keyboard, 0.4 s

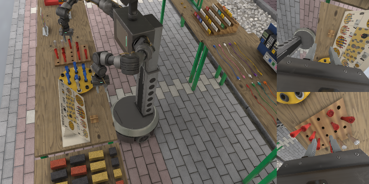R -572 1335 1746, 1 100 0, -100 1 -1, 42. L -195 1219 1063, 0 100 0, -97 0 -25, 42. Base. Camera 2343, 3 75 66, 100 -4 0

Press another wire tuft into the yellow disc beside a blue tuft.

R> a60 f10 w69
